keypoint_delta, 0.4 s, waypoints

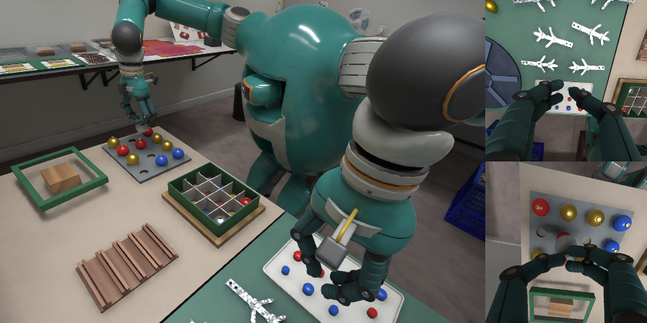R -281 374 691, -1 100 1, 87 1 -49, 0, tips 0 -10 130, 12 9 131, -12 6 129. L 126 271 165, 0 100 0, -74 0 67, 7, tips 0 13 146, 12 -12 147, -12 -12 146. Base. Camera 478, 6 58 82, 100 -10 0

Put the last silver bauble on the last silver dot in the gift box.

R628498421496500494489501499t500502499i500498498m500500500 L500499500503500497497500503t500500500i500500500m500500500 B500500500
